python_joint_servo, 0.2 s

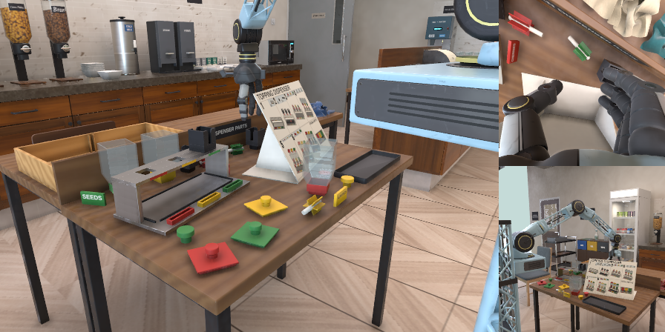R joints -1 58 -12 73 13 50 38, 880 -87 167, 1 0 -100, 62 -78 1, 70, tips 0 -47 175, 30 45 178, 0 46 178, -30 46 178. Torso joints 614. Base. Camera -181 686 409, 76 -56 -33, -59 -81 -1
arm.servo_j([-0.010, 1.007, -0.202, 1.278, 0.221, 0.868, 0.659])
arm.gripper.move(0.070)
arm.move_thumb(0.000, -0.047, 0.175)
arm.move_index(0.030, 0.045, 0.178)
arm.move_middle(0.000, 0.046, 0.178)
arm.move_ring(-0.030, 0.046, 0.178)
torso.move(0.614)
base.move(0.000, 0.000, 0.000)

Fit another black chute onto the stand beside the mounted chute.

arm.servo_j([0.029, 1.108, -0.251, 1.117, 0.269, 0.929, 0.809])
arm.move_thumb(0.000, -0.048, 0.175)
arm.move_index(0.030, 0.046, 0.178)
